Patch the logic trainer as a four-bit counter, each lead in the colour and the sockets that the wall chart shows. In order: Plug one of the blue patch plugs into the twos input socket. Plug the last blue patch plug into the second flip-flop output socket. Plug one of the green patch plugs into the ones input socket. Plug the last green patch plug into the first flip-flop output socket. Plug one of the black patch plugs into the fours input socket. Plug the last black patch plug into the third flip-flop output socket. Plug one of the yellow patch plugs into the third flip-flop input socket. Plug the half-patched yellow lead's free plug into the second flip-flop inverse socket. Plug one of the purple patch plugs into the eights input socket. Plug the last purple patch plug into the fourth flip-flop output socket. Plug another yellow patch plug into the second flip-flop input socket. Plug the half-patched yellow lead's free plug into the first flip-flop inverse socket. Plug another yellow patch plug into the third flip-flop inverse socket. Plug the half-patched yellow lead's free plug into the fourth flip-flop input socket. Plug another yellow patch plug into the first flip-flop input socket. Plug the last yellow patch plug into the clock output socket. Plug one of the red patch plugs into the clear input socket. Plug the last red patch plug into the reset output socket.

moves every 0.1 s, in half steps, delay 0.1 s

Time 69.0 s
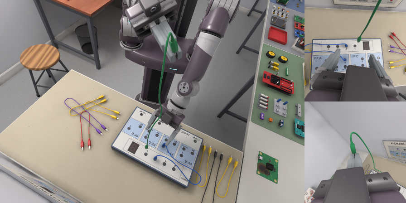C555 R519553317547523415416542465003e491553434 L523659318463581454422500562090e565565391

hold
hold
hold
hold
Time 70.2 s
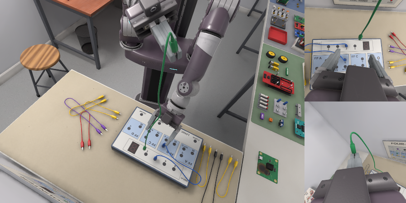C555 R519553317547523415416542465003e491553434 L523659318463581454422500562090e565565391

hold
hold
hold
hold
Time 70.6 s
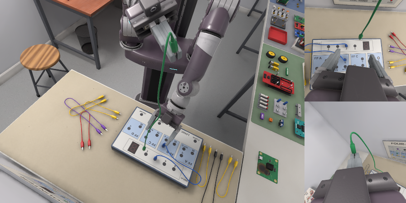C555 R519553317547523415416542465003e491553434 L523659318463581454422500562090e565565391

hold
hold
L488502492500500500460
L474506480500500500460
L462510470500500500460
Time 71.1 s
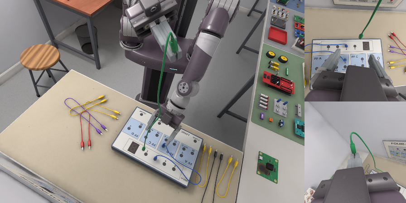C555 R519553317547523415416542465003e491553434 L522660317463581454422500562076e564566390

L458510466498500500485
L460506466
R502498504 L468500470
L476498474
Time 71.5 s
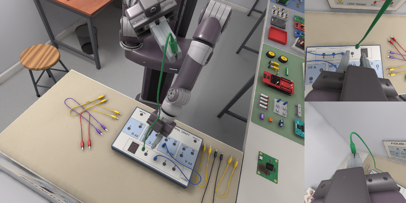C555 R519554317547523415416542465003e491553434 L514662310464581454422500562035e559572385

L480498476
hold
L496498498
L500496502
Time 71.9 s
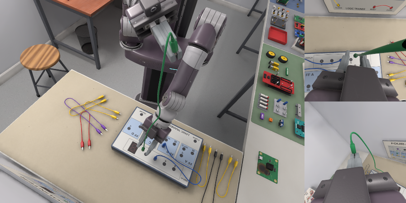C555 R519554317547523415416542465003e491553434 L510663305464581454422500562035e557575382

hold
L500498500
L496500496
L490500494
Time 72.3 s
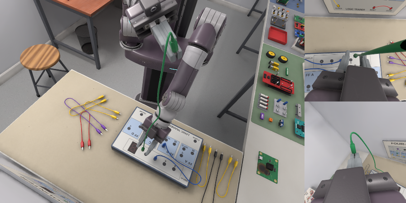C555 R519553317547523415416542465003e491553434 L510662305464581454422500562035e557575382

L492498496
hold
hold
hold
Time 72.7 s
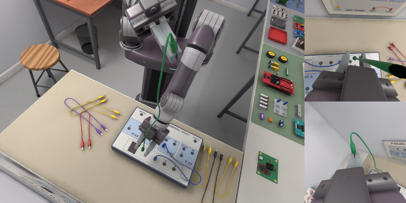C555 R519554317547523415416542465003e491553434 L508663304464581454422500562035e556577381

L502498502500500500466
hold
L500498502
L500498502
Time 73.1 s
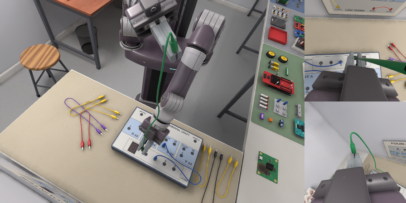C555 R519554317547523415416542465003e491553434 L508663304464581454422500562012e556576381

R500508500 L504502506498500502500
R498524496 L514512510496502504500
R494544492 L522520514496502504500
R492562488 L526526514496500504500
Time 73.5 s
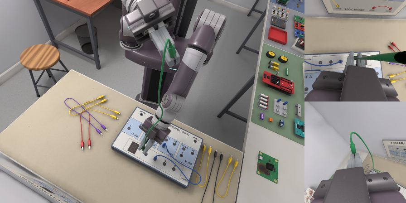C555 R519557316547523415416542465003e491553434 L510665305462579453422500563012e557576381

R492574486 L526530514494500504500
R492580484 L518534512
R490578486 L510534508
R492560490 L504530504
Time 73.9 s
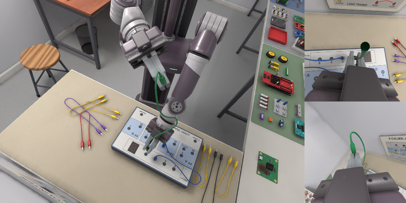C555 R517574312547522415416542465003e491557431 L514672307460577451422500563012e558578380

R496538494 L502524504
R498516498 L500512504
R500504502
hold
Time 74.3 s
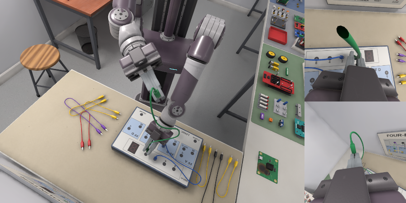C555 R516581310547522415416542465003e490559428 L514676307460577451423500563012e558581379

hold
hold
hold
hold
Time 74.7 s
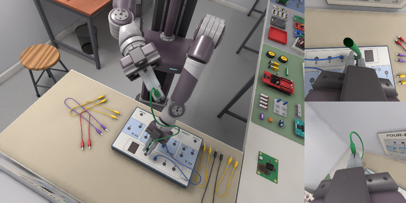C555 R516581310547522415416542465003e490559428 L514676307460577451422500563012e558581379

hold
hold
hold
L498502498
L496508496
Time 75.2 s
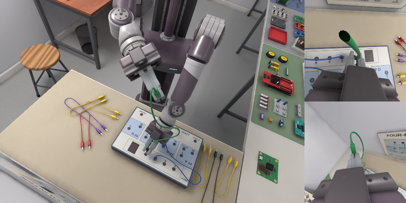C555 R516581310547522415416542465003e490559428 L514676307460577451422500563012e558581379

L496508496
L498504498
hold
L500500502
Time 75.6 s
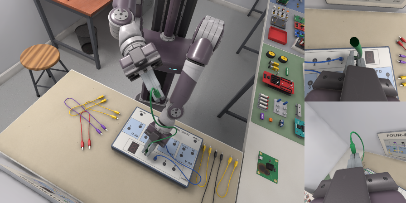C555 R516581310547523415416542465003e490559428 L513678306460577451422500563012e557583378

hold
hold
L500500502504500498500
L500502502506500494500
L500506502
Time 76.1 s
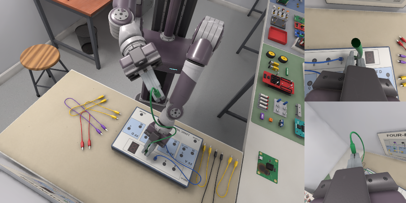C555 R516581310547522415416542465003e490559428 L513678306460578452423500563012e557583377

L500508502
L502512502500500500500
L502516504
L502514504
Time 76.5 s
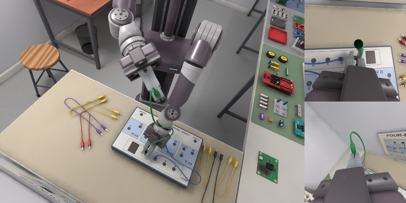C555 R516581310547522415416542465003e490559428 L513680306462579453422500563011e556584376

hold
hold
hold
hold
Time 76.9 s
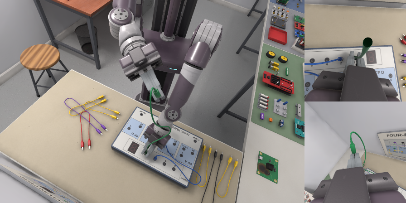C555 R516581310547522415416542465003e490559428 L513681306462579453423500563011e556585376

L500504504
hold
L500508504
L500518502
L500526502
L500526500
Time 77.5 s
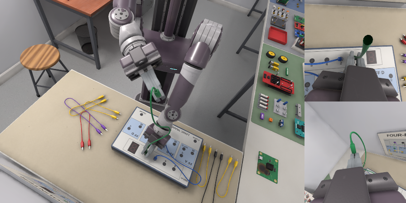C555 R516581311547522415416541465003e490559428 L513682306461579452422500563011e556586376

L500526500
L500524500
hold
hold
L502526504
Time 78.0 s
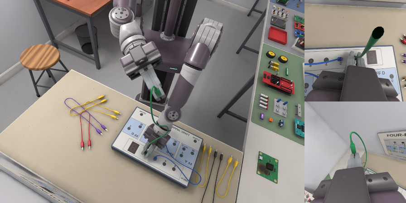C555 R516581311547522415416541465003e490559428 L513682306461578452423500563011e556587375

L504530506
L504526508
L506526508
hold
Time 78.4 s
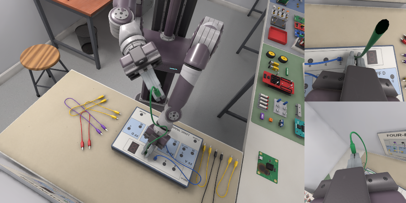C555 R516581311547522415416542465003e490559428 L513683306461578451423500563011e556587376

hold
hold
L504512506
L502502504
L502498504
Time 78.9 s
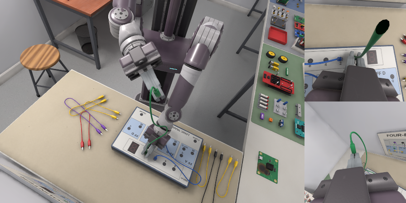C555 R516581311547522415416542465003e490559428 L513683306461578452423500563011e556587376

hold
hold
L502498504
hold
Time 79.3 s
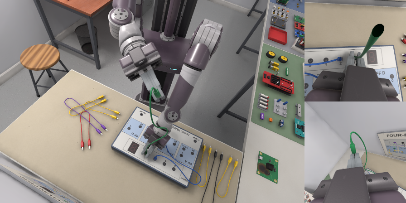C555 R516581310547522415416542465003e490559428 L513683306461579453423500563011e556586376

hold
hold
hold
hold
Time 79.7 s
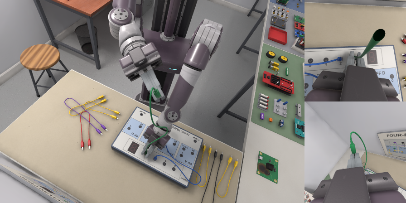C555 R516581310547522415416542465003e490559428 L513683306462579453423500563011e556586376

L502498504500500500515
hold
hold
hold
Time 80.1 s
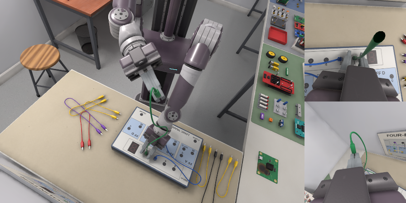C555 R516581310547522415416542465003e490559428 L513683306461579453423500563026e556586376

L502498504
L508486512
L514470520
L520458526
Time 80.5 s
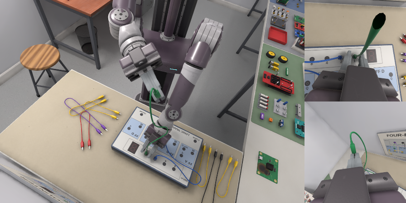C555 R516581310547523415416542465003e490559428 L514681307462579453423500563026e556585376

L524452530502498500500
L528446530504498498500
R500500502 L528440528506498498500
R502512498500500502500 L528436526508496498500
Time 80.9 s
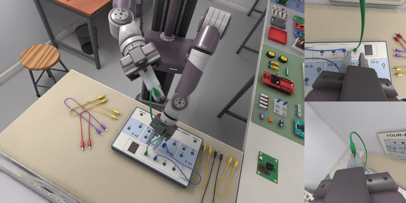C555 R516581310547522415416542465003e490559428 L519670313463580454422500562026e560575382

R502522496500498504500 L530432524510496498500
R504536492498496506500 L534426524510494496500
R506560486496494510500 L542412528512492494500
R508586480494492512500 L544402530514492494500
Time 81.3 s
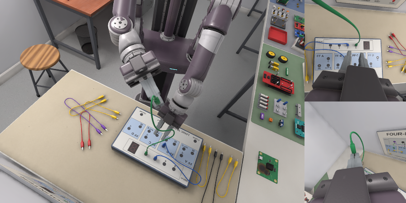C555 R516588308548524416415538463003e490561426 L526654318466584458420497559026e566564391

R508602476494490514500 L542410528514492494500
R508614476494490516500 L536422522510494494500
R514616486494490516500 L526440516508496494500
R522610500494490514500 L516462512506496496500
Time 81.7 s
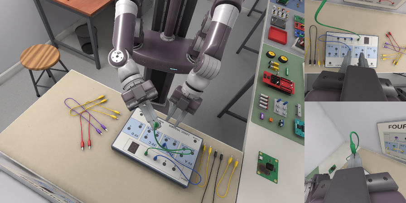C555 R518611303551526418415527455003e490571416 L534636323471588463417496555026e572557403

R532606518494492512500e510542480 L508480508
R540598532496492512500e514538490 Le500500500
R542586538496492510500e514538498 L502498502e502500498
R536574536496494508500
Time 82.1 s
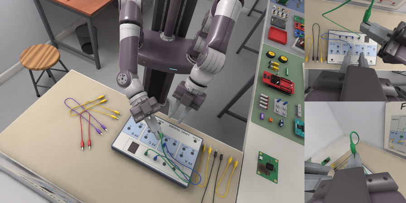C555 R526634306554527420416517449003e492581411 L536632324473589465416496554026e573555405

R526556528498496506500
R518534520
R508512512
R502502506
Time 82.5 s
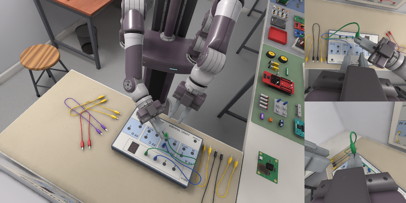C555 R531644311555528421417514447003e494587412 L536633324473590465416496554026e573555405

hold
hold
hold
hold
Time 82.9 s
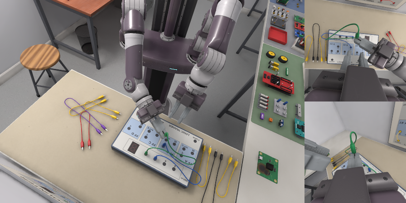C555 R531644311555528421417514446003e494587412 L536633324473590465416496554026e573555405

hold
hold
hold
hold
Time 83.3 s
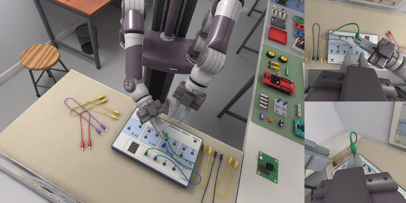C555 R531644311555528421417514446003e494587412 L536633324473590465416496554026e573555405

hold
hold
hold
hold
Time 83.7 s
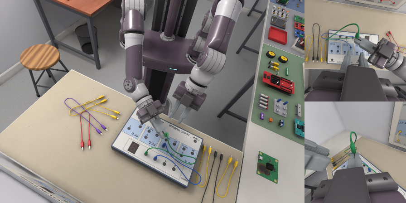C555 R531644311555528421417514446003e494587412 L536633324473590465416496554026e573555405

hold
hold
hold
L492502490
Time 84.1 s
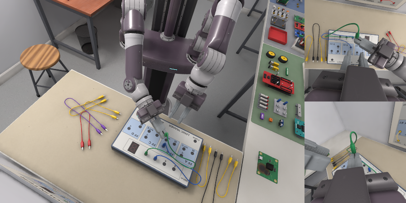C555 R531644311555528421417514446003e494587412 L536633324473590465416496554026e573555405

L484508474
L478512460502502502500
L474514454
L474512458
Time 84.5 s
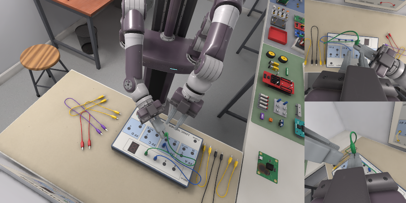C555 R531644311555528421417514447003e494587412 L533635317472590466416495554026e571558400

L476508466
L480504474
L484502478
L490500486
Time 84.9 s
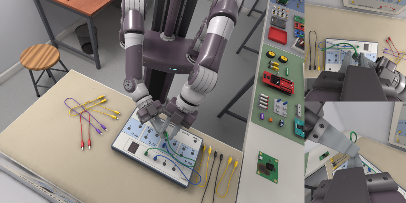C555 R531644311555528421417514447003e494587412 L528637310472590466416494554026e568563392

hold
hold
hold
L502498504500500500474
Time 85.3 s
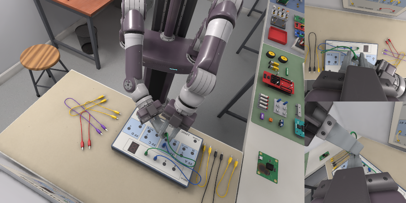C555 R531644311555528421417514446003e494587412 L527637308472590466416494554026e567565390

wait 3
L500498502
hold
hold
R500498502500500500532
